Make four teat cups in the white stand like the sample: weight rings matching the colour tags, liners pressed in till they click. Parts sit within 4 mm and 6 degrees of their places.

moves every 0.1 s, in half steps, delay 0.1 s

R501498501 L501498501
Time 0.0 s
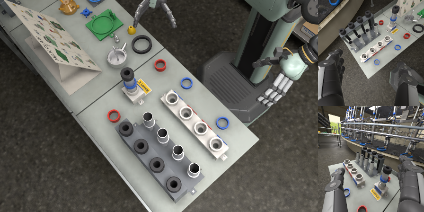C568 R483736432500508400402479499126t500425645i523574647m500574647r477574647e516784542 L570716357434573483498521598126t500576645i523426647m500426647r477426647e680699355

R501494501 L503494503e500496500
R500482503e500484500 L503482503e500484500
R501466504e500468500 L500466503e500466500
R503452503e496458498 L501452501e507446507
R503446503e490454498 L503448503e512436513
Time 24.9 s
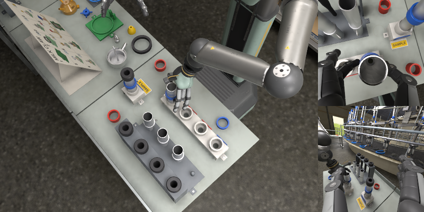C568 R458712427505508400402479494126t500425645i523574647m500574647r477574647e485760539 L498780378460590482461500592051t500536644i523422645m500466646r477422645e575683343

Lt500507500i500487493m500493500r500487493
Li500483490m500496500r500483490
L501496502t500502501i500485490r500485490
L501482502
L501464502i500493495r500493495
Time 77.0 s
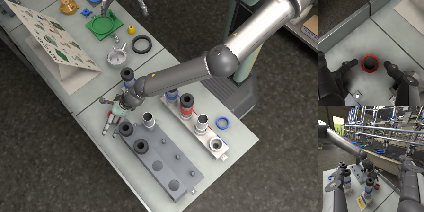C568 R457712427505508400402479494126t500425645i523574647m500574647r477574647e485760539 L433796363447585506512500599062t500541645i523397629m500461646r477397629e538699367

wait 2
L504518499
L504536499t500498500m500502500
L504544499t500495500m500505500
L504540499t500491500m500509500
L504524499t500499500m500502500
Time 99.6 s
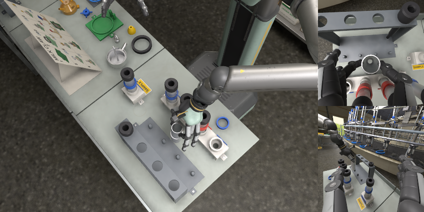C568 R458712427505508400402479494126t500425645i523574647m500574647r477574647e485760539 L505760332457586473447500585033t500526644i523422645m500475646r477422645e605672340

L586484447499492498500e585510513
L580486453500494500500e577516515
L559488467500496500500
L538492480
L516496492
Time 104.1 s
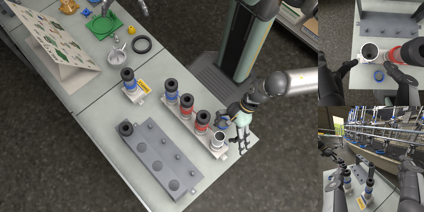C568 R458712427505508400403479494126t500425645i523574647m500574647r477574647e485760539 L547772334462587468436500577061t500540645i523397629m500461646r477400631e646685350

L517584569505476496500r500497498e447528473
L514582571505478496500e437536474
L513572567503482497500r500497497e437532477
L511552551502488499500e452526485
L510530531502494499500
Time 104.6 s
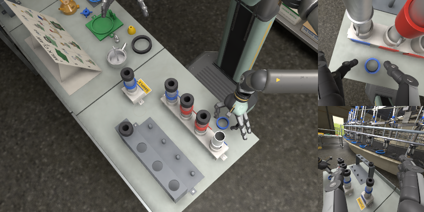C568 R458712427505508400402479494126t500425645i523574647m500574647r477574647e485760539 L552795352472589465422500562062t500541645i523397629m500461646r477398630e632692344

L507512515
L504502505500498500500
hold
hold
hold
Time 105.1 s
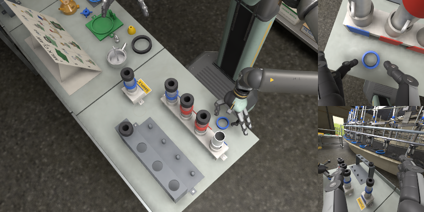C568 R458712427505508400403479494126t500425645i523574647m500574647r477574647e485760539 L553799356474590465420500559062t500541645i523397629m500461646r477397629e628695343

hold
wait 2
L495514497
L491532492t500498500m500502500
L493538495t500495500m500505500
L499536498t500491500m500509500e497524503
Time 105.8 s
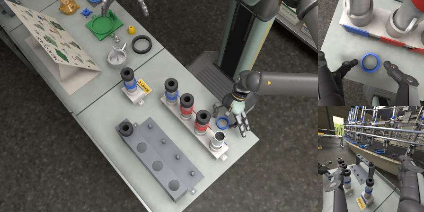C568 R458712427505508400402479494126t500425645i523574647m500574647r477574647e485760539 L552804354474590465419500559061t500540645i523397629m500461646r477397629e627696343

L501522502t500495500m500505500e505520503
Lt500495500m500499500
Lt500495499i500501501m500508499r500501501
Lt500483496i500505504m500526493r500505504
L501496502t500474492i500506505m500542484r500506505
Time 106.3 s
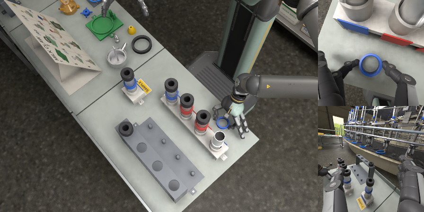C568 R458712427505508400403479494126t500425645i523574647m500574647r477574647e485760539 L552808354474590465420500559050t500534645i523398629m500466646r477398629e627700343

L501482502500502500500t500471490i500506505m500544481r500506505
L500462500t500469489i500506505m500544481r500506505
L500430497500506500500i500506505m500542481r500506505
L501404494500512500500t500470490i500507505m500542482r500507505
L498390488500516500500t500471491i500507504m500541483r500507504
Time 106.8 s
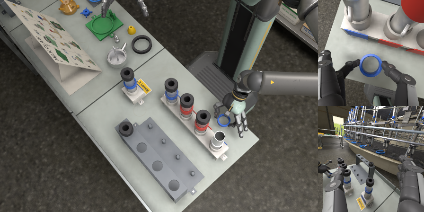C568 R458712427505508400402479494126t500425645i523574647m500574647r477574647e485760539 L552797354472590466422500562046t500533644i523406637m500469646r477407637e630696344

L498390481500518500500t500472491i500504503r500507504
L496390473499520498500i500505503r500507504
L492392462499522498500i500505503r500507504
L487402449500522500500i500502501m500540483r500507504
L479414437500522500500i500502501
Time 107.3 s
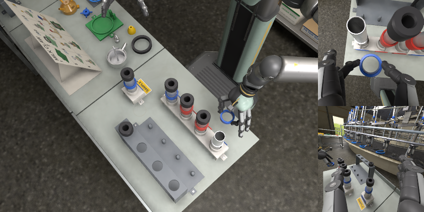C568 R458712427505508400402479494126t500425645i523574647m500574647r477574647e485760539 L550768346467590471435500576046t500533644i523415642m500469646r477417643e643687349

L469440424500518500500
L463468420500514500500
L467492434498510501500i500502501
L477504459498506501500e480492491
L492504484
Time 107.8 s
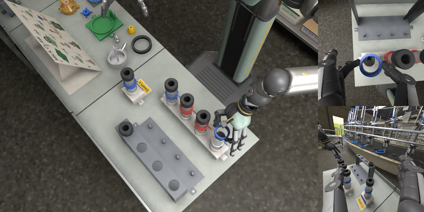C568 R458713427505508400402479494126t500425645i523574647m500574647r477574647e485760539 L542758327463590476446500584046t500533644i523417643m500469646r477421645e642684348

L499498498
Li500502501
hold
hold
hold
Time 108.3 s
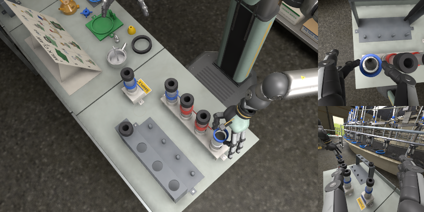C568 R458712427505508400403479494126t500425645i523574647m500574647r477574647e486759539 L541758326462590476446500584046t500533644i523418644m500469646r477421645e641683348

hold
hold
L504498505
hold
L501498504500502500500
hold
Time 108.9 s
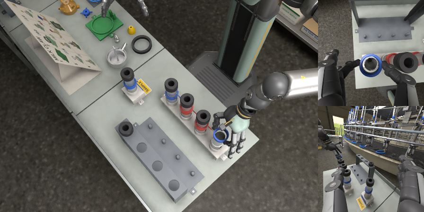C568 R458712427505508400403479494126t500425645i523574647m500574647r477574647e486759539 L542759326463590476446500584046t500533644i523419644m500469646r477421645e642684348

hold
L501508504
L501518507
L501520507
L500516503
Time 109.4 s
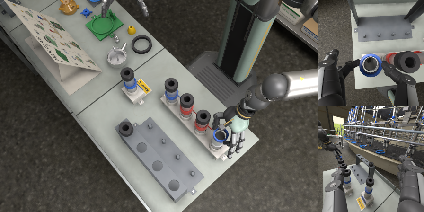C568 R458712427505508400403479494126t500425645i523574647m500574647r477574647e486759539 L542760327463590477447500585046t500533644i523419644m500469646r477421645e642684348

L501524502
L501536502
L501552502
L503564503
L503554503
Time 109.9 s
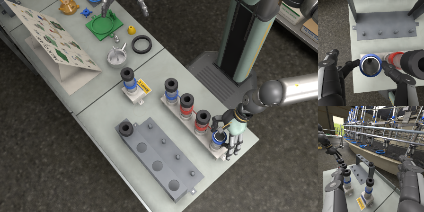C568 R458712427505508400403479494126t500425645i523574647m500574647r477574647e486759539 L541770327463590477447500585046t500533644i523419644m500469646r477421645e640686347

L501536502t500479494i500501500m500532489
L500518503t500493499m500511498
L501508504t500501500i500499500m500500501
Li500499500m500499500
Lt500501500
